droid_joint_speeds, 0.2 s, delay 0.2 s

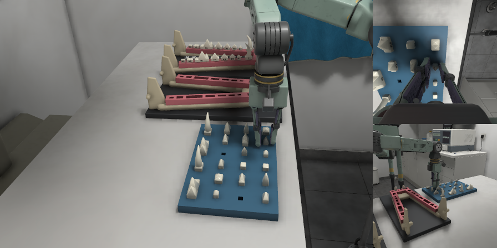R joints 31 104 -88 126 -77 83 7, 549 210 44, 0 0 -100, -100 4 0, 21. Torso joints 618. Camera 599 960 538, 16 -84 -52, -99 -15 -7

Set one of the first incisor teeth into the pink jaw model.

[0.00, 0.00, 0.00, 0.00, 0.00, 0.00, 0.00, 0.92, 0.000]
